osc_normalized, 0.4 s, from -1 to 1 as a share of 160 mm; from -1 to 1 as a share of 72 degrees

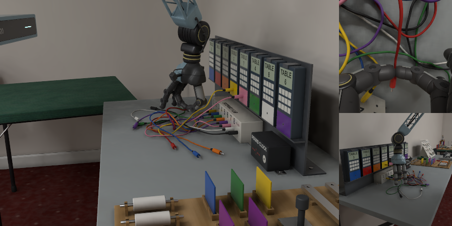R 703 186 39, -10 9 -99, -73 67 13, 0, tips 0 -12 158, 30 94 177, 0 8 160, -30 91 177. Base. Camera 704 -1193 411, -5 96 -27, 100 4 -3

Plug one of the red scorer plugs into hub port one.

[0.039, 0.181, 0.000, -0.074, -0.029, -0.340, 1.00, 0.000, 0.032, -0.020, 0.000, 0.007, -0.008, 0.000, -0.047, -0.039, 0.000, 0.007, -0.002, 0.000, 0.000, 0.000]
